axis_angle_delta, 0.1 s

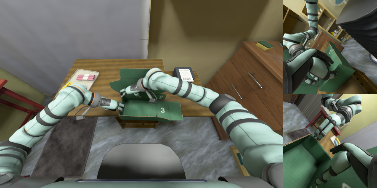R 425 60 863, 12 13 -98, 4 99 14, 81, tips 13 -11 103, 18 88 105, 3 89 105. L 348 123 860, 13 -18 -98, 3 98 -18, 23, tips 12 -22 104, 18 -57 105, 3 -57 105. Base. Head 0 48. Camera 156 1 1317, 53 0 -85, 0 -100 0

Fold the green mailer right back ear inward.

right position: -0.2 -0.9 -0.1; rotation: 0.40 0.05 -0.92 0.5; thumb: 0.0 0.0 0.0; index: 0.0 0.1 0.0; middle: 0.0 0.0 0.0
left position: 0.6 -0.4 0.1; rotation: 0.91 -0.28 0.32 0.8; gripper: 2.5; thumb: 0.0 0.0 0.0; index: 0.0 0.0 0.0; middle: 0.1 -0.1 0.0
base: 0.0 0.0 0.0
